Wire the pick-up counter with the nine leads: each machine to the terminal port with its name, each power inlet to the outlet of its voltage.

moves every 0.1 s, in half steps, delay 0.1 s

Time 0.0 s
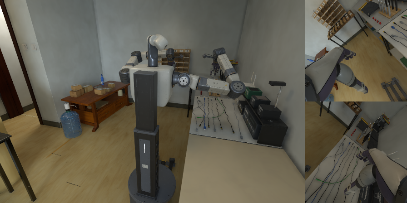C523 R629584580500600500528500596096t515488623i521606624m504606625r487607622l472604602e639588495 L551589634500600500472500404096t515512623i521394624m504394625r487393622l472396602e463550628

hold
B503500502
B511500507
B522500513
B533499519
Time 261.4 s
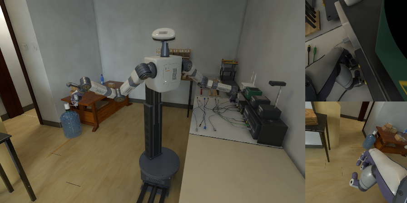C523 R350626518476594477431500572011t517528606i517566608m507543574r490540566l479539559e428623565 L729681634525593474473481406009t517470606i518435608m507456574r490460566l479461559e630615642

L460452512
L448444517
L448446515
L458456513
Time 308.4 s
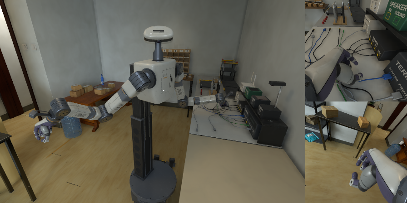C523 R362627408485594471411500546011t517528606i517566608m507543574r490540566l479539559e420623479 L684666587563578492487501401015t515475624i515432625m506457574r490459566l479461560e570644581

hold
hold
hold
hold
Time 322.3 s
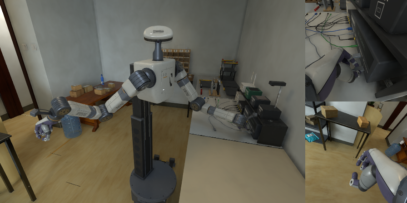C523 R361626411485594470411500546011t517528606i517566608m507543574r490540566l479539559e421623479 L687676504560579489482500402002t514465624i516440625m507455562r490457556l478458551e593634539

L511506496i507532484
L512498498
L510494498
L510494498t509468485
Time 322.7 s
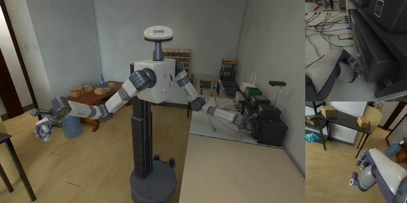C523 R362626410485594470411500546011t517528606i517566608m507543574r490540566l479539559e421623479 L688676504560579489482500402003t515465624i516440625m507455562r490457556l478458551e594634539

L510500498
L508502498i507531484
L508504498
hold
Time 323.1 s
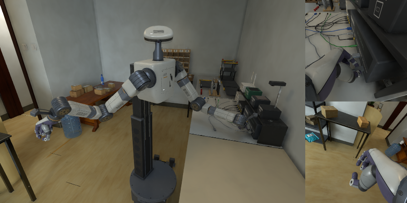C523 R361626410485594470411500546011t517528606i517566608m507543574r490540566l479539559e421623479 L688676504560579489482500402003t515465624i516440625m507455562r490457556l478458551e594634539

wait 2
L510502498t509467484i507532483
L512502498
hold
Lt509466484i507533483
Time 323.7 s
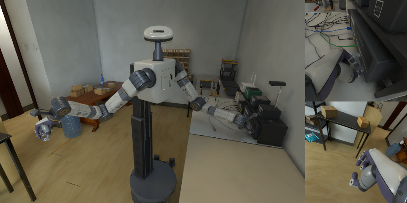C523 R361626410485594470411500546011t517528606i517566608m507543574r490540566l479539559e421623479 L688677504560579489482500402003t514465624i516440625m507455562r490457556l478458551e594633539

L508502498500506500500
L502500502500510500500
L498500502500512498500
L496500503500512498500
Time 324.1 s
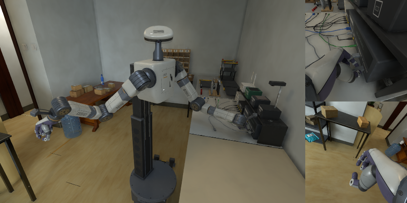C523 R362626410485594470411500546011t517528606i517566608m507543574r490540566l479539559e421623479 L688677504559579487478500402003t515465624i516440625m507455562r490457556l478458551e593635541

L496500503500508500500t508467484i507532484
hold
Lt506468485
hold
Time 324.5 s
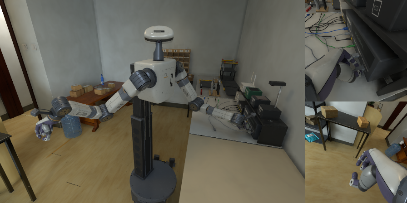C523 R362626410484594470411500546011t517528606i517566608m507543574r490540566l479539559e421623479 L688677504559579483473500404003t517466624i516441625m507455562r490457556l478458551e592636544

hold
Lt503483494i503517494
Lt500499500i500500501
Lt500502500i500498500
L498500500t500504499i499496499
Lt500508500i500493499m500500502r500501502l500501501
Lt499508500i500493500m500503504r500502506l501503503
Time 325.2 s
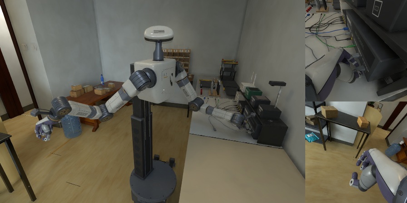C523 R362626410485594470411500546011t517528606i517566608m507543574r490540566l479539559e421623479 L687677504559579483473500404008t517469624i515437625m507455562r490457556l478458551e592636544

Lt499504500i500496500m500500505r500501504l501502505
Lm500500506r500501503
Lt499499500i500501500m500500506r500501505l500500502
Lm500501506l500499503
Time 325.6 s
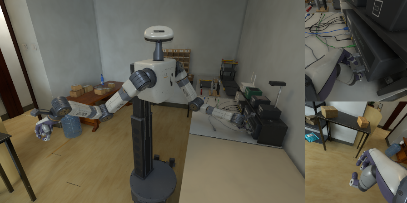C523 R362626410485594470411500546011t517528606i517566608m507543574r490540566l479539559e421623479 L687677504559579483473500404016t516475624i515432625m507456568r490459560l479461555e592636544

Lr500500504
Ll500500502
L498496500l500500501
L496490501
